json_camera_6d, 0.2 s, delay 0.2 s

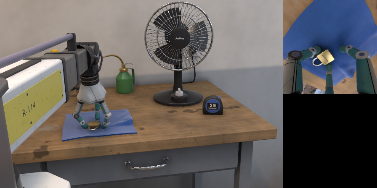R -155 95 1109, 5 89 45, 89 -24 38, 57, tips 0 -37 146, 33 18 147, -32 15 146. Camera 424, -3 -96 -29
{"arm": {"position": [-0.155, 0.095, 1.109], "rotation": [-0.448, -0.382, 0.808, 0.893, -0.242, 0.380], "gripper": 0.057, "thumb": [0.000, -0.037, 0.146], "index": [0.033, 0.018, 0.147], "middle": [-0.032, 0.015, 0.146]}}

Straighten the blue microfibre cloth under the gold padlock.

{"arm": {"position": [-0.157, 0.084, 1.104], "rotation": [-0.456, -0.524, 0.719, 0.887, -0.326, 0.326], "gripper": 0.071, "thumb": [0.000, -0.046, 0.149], "index": [0.033, 0.019, 0.146], "middle": [-0.041, 0.024, 0.148]}}
